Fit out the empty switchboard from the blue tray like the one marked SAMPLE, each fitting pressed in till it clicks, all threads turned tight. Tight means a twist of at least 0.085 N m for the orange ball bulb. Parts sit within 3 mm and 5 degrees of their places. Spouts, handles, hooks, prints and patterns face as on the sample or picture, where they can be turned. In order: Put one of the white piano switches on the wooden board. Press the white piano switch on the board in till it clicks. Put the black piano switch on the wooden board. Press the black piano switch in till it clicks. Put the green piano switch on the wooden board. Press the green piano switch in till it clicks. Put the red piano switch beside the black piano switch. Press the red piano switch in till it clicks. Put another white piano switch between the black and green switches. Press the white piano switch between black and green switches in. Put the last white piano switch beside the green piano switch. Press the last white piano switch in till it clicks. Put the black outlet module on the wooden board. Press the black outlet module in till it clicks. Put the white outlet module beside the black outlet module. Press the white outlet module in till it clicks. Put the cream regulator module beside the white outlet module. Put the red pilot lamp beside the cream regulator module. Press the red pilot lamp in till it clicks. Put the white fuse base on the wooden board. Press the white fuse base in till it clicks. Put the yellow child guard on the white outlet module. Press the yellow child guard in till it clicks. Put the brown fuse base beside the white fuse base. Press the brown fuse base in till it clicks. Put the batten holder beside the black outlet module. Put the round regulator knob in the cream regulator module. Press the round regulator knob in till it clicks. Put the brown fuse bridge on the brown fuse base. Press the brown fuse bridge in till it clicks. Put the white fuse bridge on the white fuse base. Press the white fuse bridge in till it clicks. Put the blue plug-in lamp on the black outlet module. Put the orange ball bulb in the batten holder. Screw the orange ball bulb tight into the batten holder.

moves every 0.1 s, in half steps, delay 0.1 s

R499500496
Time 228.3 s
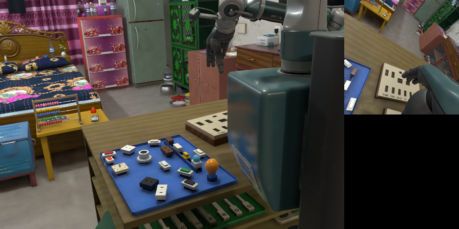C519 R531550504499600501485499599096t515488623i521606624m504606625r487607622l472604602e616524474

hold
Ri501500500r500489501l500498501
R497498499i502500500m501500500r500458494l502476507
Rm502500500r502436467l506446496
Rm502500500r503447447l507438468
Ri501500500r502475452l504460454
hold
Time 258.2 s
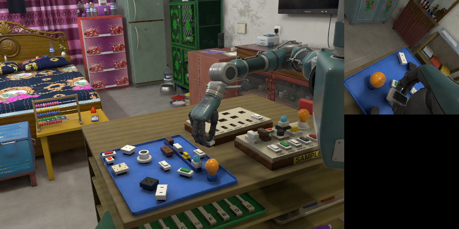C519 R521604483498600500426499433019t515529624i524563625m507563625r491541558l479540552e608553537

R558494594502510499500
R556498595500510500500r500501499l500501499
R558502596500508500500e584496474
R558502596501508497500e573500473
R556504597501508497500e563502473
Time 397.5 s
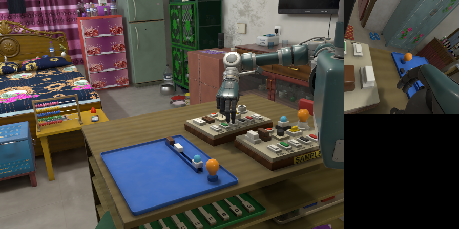C519 R547604522495599486471485405038t515520625i524573625m506573625r490540566l478539560e630551532

R464512402494460500500
R465516404494460500500e421510518
R463518405494460500500e416508516
R463518405494460502500e410512509
R466522406496460499500e404514505
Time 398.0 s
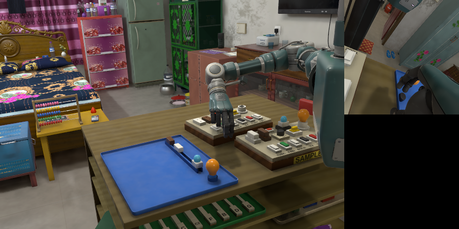C519 R538608498500598480505480402038t515520625i524573625m506573625r490540566l478539560e611553537

R469524415496460499500
R471526427496460499500
R481526447493462498500
R488524466495462498500
R494518483496474499500
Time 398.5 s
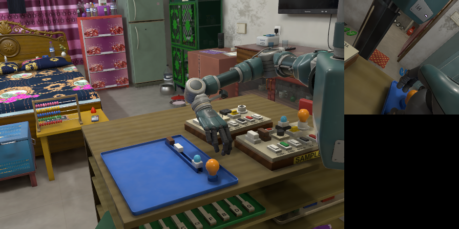C519 R530615479509597478539476411038t515520625i524573625m506573625r490540566l478539560e587558536

R497510492
R501504497
hold
hold
hold
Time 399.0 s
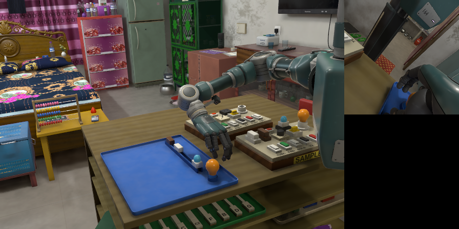C519 R530617477512597477548474416038t515520625i524573625m506573625r490540566l478539560e581560535

R501516497502500499500
R503532497502502499500
R502532495
R501518497
hold
hold
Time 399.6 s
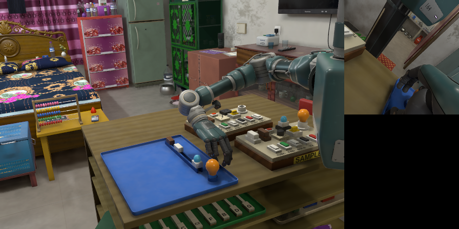C519 R530622477512597478548474416036t515522624i524573625m506573625r490540566l478539560e581562534

R496506499
R490506502t499496500
R484504504t499494501
R485504505t498493501e486496497
R491502503t498492501
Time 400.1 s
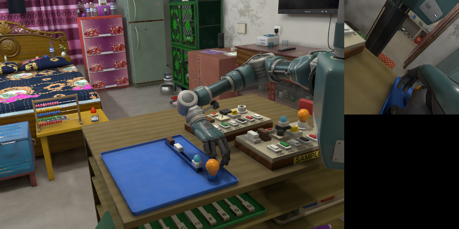C519 R528622477512597478548475416034t516524623i524573625m506573625r490540566l478539560e579562534

R498498501t498492501
R501478497t498491501
R501460497
R501462497t500499500
Rt501504500
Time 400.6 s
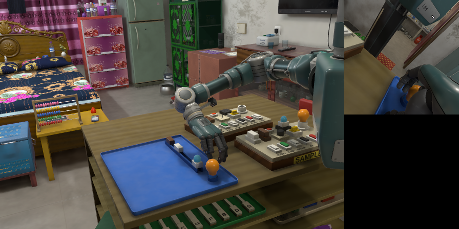C519 R526618478512597478548475416042t514516625i524573625m506573625r490540566l478539560e579560534

hold
hold
hold
R497498503510506505500
R493498511519512510500
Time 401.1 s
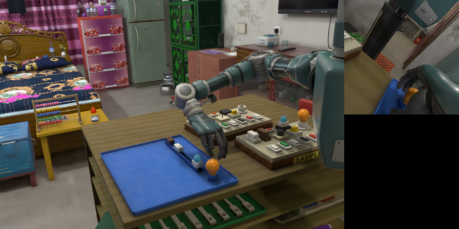C519 R526616478512597478547475416039t515519625i524573625m506573625r490540566l478539560e579559534

R488502519522514513500
R485510524521514511500
R486516520523514511500
R491516512522514509500
R499512503515510505500
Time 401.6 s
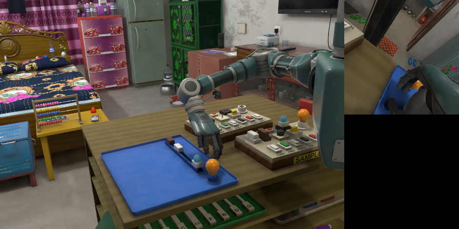C519 R523619484501600496538496408039t515520625i524573625m506573625r490540566l478539560e583557535

R502508499
R501504497
hold
hold
hold
R501516497501502502500t500503499i500499500
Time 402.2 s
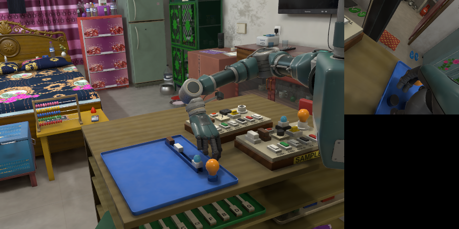C519 R522620484499600500535500406039t515520625i524573625m506573625r490540566l478539560e583557535

R500534500t501509498i500497499m500497499r500500499l500500499
R500538500t500503500i500499500m500499500r499500500l501500500e497510499
R499528498t501506499i500497499m500497499r500500498l501500498e493504498
Rt500501501i500497501m500497501r500500501l500500501
Rt500503501i500491501m500491501
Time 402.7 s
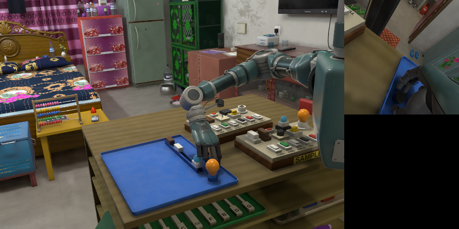C519 R522627485499600500534501406030t515526624i524571625m506571624r490540565l479539559e583558535

R501496497i500497501m500497501l500500501
Rt500504500i500495500m500495500
Rt500505499i500496499m500498499
Rt500511497i499493498m500494498r500500498l500500498
Rt501516495i499491497m500492497r500500497l501500497
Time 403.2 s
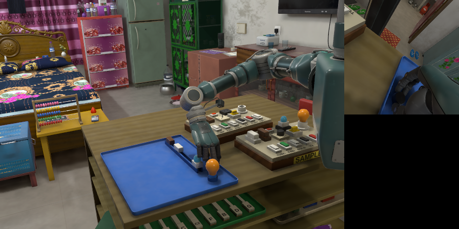C519 R522627485499600500534501406020t515529625i524564626m506565625r490540566l479539560e583558535

R502490499500504500500t501516495m500491497
R503474501500510500500r500500497l501501497
R505456515500518500500t501510498i499495499m499494498r500500497
R512446538500526500500l500500498
R521446563500532500500t501510497r500500497l500500498
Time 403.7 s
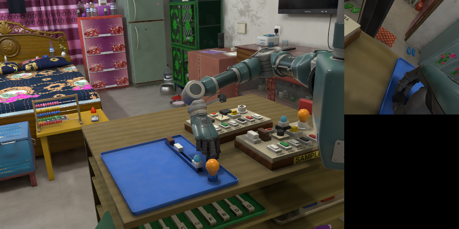C519 R523621487499600500526501403018t515531624i524562625m506564625r490540561l479540556e586557536

R526452582500536500500t501510497l500500498
R530462593500536500500t501509497i499496499m500495498r500501497l500501498
R530468600500534500500t500508498l500501498
R531474602500534500500r500501498l500501498
R531476602500536500500t500509497
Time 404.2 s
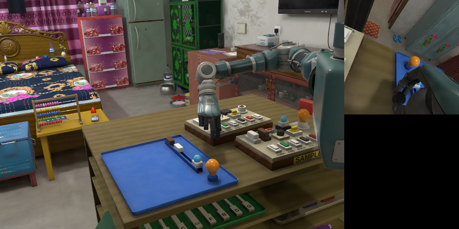C519 R530611509498600500496500400018t516530624i523562625m506564625r490541558l479541553e606553537

R531482604502536499500r499501499l500501499
R531484604502534499500t501510497r499501499
R531488602499534498500i500495498
R531490602500534500500m500494498r500501499
R531492604502536499500r500502499
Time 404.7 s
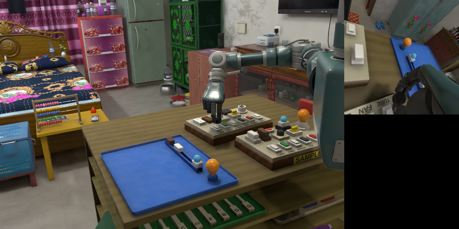C519 R537607536499600499465499406018t515530624i524562625m506564625r490542556l478542551e618552536

R533494603502536499500
R532498599502536499500t500511497i499495499
R528504590502534499500t500513497i499494499m500493498
R522510571502534499500t501515496m500492497
R516514550500536500500i498493498
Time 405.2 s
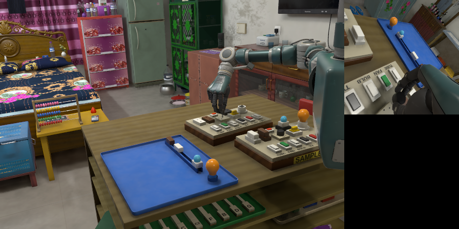C519 R545607561499600500438500421017t515530624i524562625m506564625r490543556l478542551e622552535

R510514526500528500500t501510498i499496499m500494498
R506510511502514499500t500508498m500495498
R500504500
Rt500507498i499497499m500496498
hold
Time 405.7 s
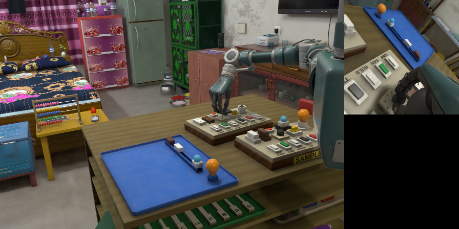C519 R547609567499600500427500432018t515530624i524562625m506564625r490543556l478542551e624552534

Rt501506498i499498499
Rt501508498i500497499
R501500497t501510498i500496499m500495499
R503504497501502502500t501511497m500495498
R505508496i499495499m500494498
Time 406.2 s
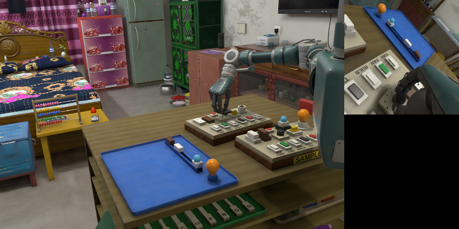C519 R546610567499600501427500432018t516530624i524562625m506564625r490543556l478542551e624552534

R505512496t500510497
R501514497
R501514497t500509498
R501514497i499496499
Rt501508498m499495498
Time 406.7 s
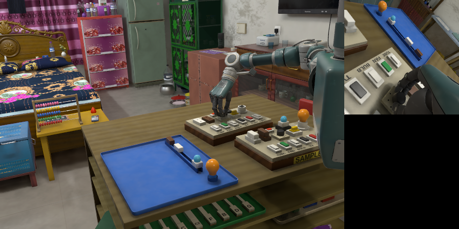C519 R547613567499600501426499432018t515530624i524562625m507564625r490543556l478542551e624552534

hold
hold
Rt500504499i500498499m500498499
R501496497t499500500i500499500m501500500
Rt500499500i500501500m501501500
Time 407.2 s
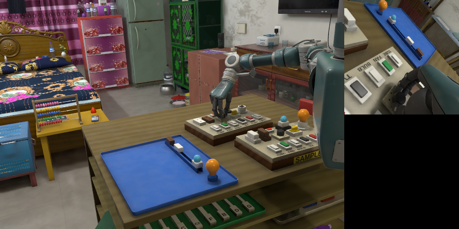C519 R547614567499600501426499432019t516529624i524562625m506564625r490543556l478542551e624552534

R501496496t500499500i500502500m500502500
R501496496t500498500i500503500m500502500
R499494498t500497500i500503500m500503500
R499484496t500492500i500510500m500508500r500498504l501498502
R495476493i500508500m500506500r500499503l500499503
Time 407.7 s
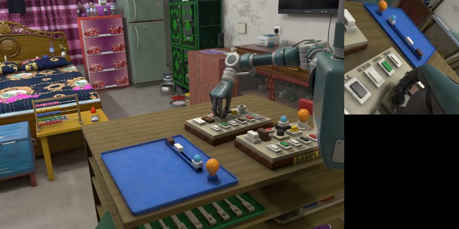C519 R547613567499600501426500432025t515526624i524566626m507567625r490543556l478542551e624552534

R482476485t500495500m500505500r500498507l501498506
R470484477i500502500r500500504
R468494476r500500504l500499502
R477502483r500500502l500500502
R490516491r500500502
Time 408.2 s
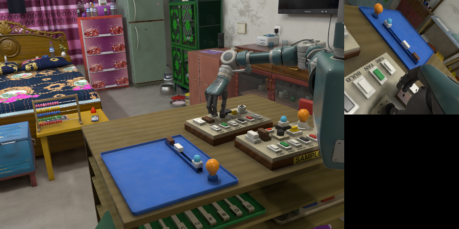C519 R541610563499600501426500432038t515520624i524573626m507574625r490542563l478539557e623552535

R499528496
R504538499t500501500r500499501l500500502
R503548501r500499501
R504548501
Rt501502501r500499501l501500500
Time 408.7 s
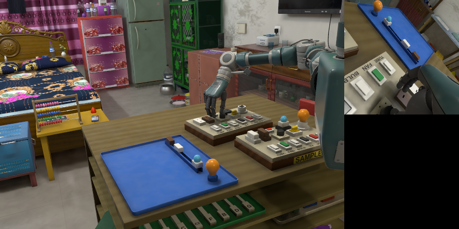C519 R540611563499600503426501433039t514519623i524573626m507574625r490541565l478539560e621552535

hold
Rr500500501
Rt501501502
R501520497
R501478496t501501503
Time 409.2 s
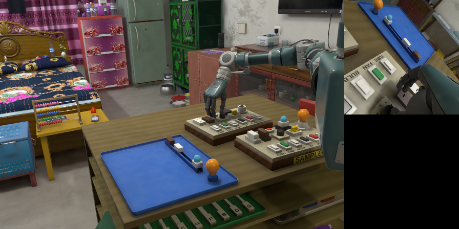C519 R540611563500600504426502433038t515520623i524573626m507574625r490540566l479539560e621553535

R490450489493502505500t501502501i500498500m500497500
R471440474496510506500t500508498i500494499m500495499r500500499l500500499
R448458455499514503500t500502499i500498500m500498500r500500499l500499500
R426478444499514503500r499500500
R412492438499514503500r500500501l500500501
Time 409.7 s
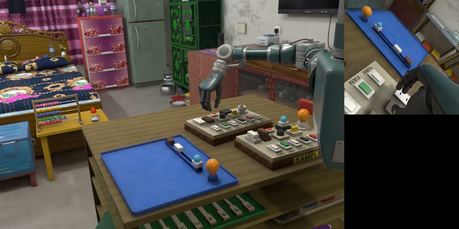C519 R533602557499600501422500438030t515525624i524570625m507570625r490540565l479539559e621552535

R407500436500516500500
R407506436500516500500
R407510436501516502500e441504509
R409518437501516502500e438502505
R409522437500516500500e433502503
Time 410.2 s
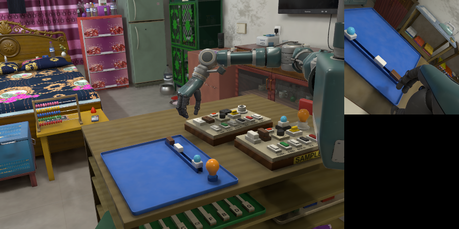C519 R509604542499600501414499449033t515523624i524571626m507571625r490540566l479539560e609554537

R415530442500516500500
R426536448501516502500
R445540460501516502500
R467540474501514502500
R484532486501512502500
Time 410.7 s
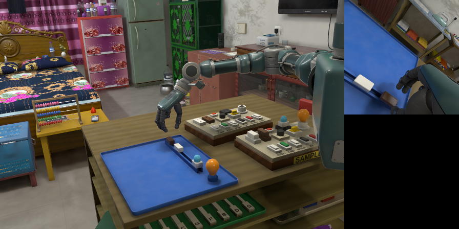C519 R490612530499600500408499461033t515523624i524571626m507571625r490540566l479539560e594555537

R495518493
R501506497
R503500497500500500500
hold
hold
hold
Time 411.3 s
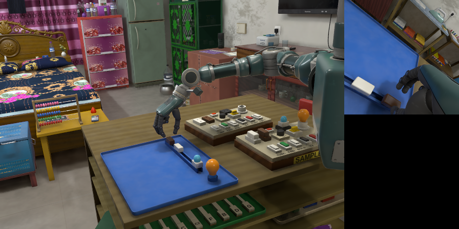C519 R489616529499600500406499465033t515523624i524571626m507571625r490540566l479539560e592557537

R502518499
R504534501502502499500
R504542501
R502530499t500503500i500497500m500498500
Rt500505500i500494500m500495500
hold
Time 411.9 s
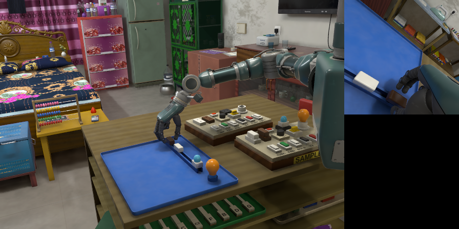C519 R489622530499600501406499466033t515523624i524571626m507571625r490540566l479539560e592559537

Rt500504500i500494500m500495500
Rt500504500i500494500m500495500
Rt500504500i500494500m500495500
Rt500504500i500494500m500495500
Rt500501500i500498500m499500500
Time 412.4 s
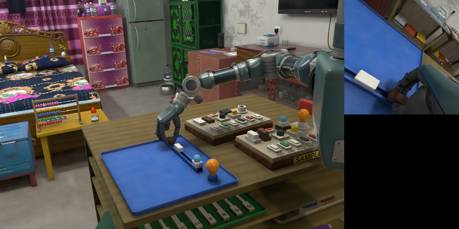C519 R489623530499600501406499466018t515529625i524562626m507563625r490540566l479539560e592559537

R503488497t500508498i499496499m499498499r500500499l500500499
R504472499t501515495i498493497m499495497r500500497l501500497
R514454510500498500500t502519494i498491497m500492497
R533442526500496500500m500492497r500500497
R554440544499496498500i499489497m500491497r500500497l501500497
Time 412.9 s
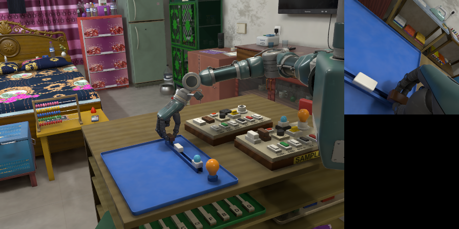C519 R490619530499600501406499465016t515531624i524561626m506562625r490540564l479539558e593558537

R572448559500496500500i499489496r500500497
R580462569500496500500r500500497
R585472571500494500500r500500497l500500498
R585480571
R586484573500496500500r500501497l500500498
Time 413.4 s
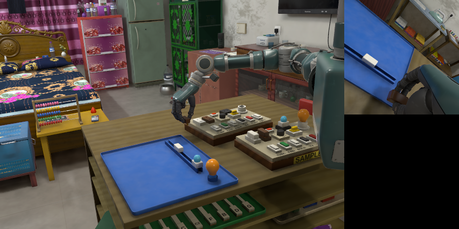C519 R508607546499600501408499462015t515530624i525560626m506562625r490540560l479539555e608554537

R584492572499496498500
R577498566497496499500
R563508551500496500500r499501499l500501499
R545514537500496500500
R526516520500496500500
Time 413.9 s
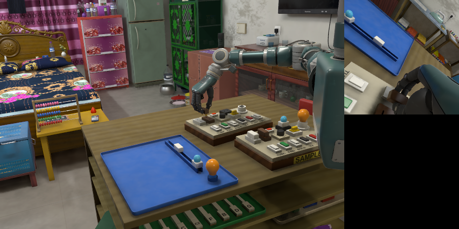C519 R527606563499600500409499458015t515530624i525560626m506562625r490541557l479539552e619553535

R511512507r500501499l500501499
hold
hold
hold
R500504500502504499500
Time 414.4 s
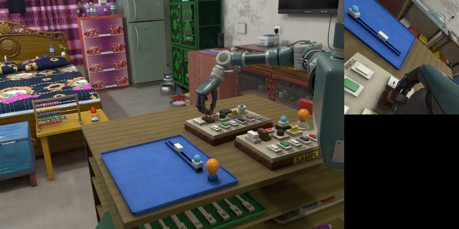C519 R531609566499600500410499457015t515530624i525560626m506562625r490542556l478541551e620553535

R500508500501506497500
R500512500499506498500
R499514498
R501514497
R501514497
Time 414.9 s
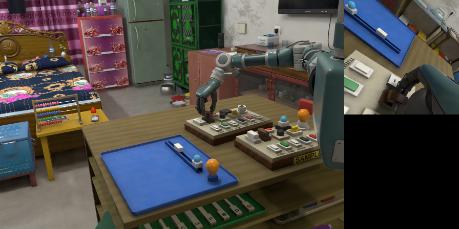C519 R531612566500600500408500460015t515530624i525560626m506562625r490542556l478541551e620553535

hold
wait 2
Rt501509498i499495499m500496499
R501496497t500499500i500499500m500499500
Ri500501500m500501500
R501496497t500499500i500501500m500502500
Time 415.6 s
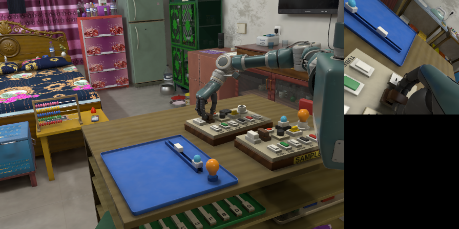C519 R531613566500600500408500460016t515530624i525560626m507562626r490542556l478541551e619553535

Rt500499500i500502500m500502500
R501492497t500498500i500503500m500503500
R501482496t500492499i499510499m500507499r500499504l500500502
R498470494t500494500l500499503
R484470491t500496500i499506500m500505500r500497505l501497504
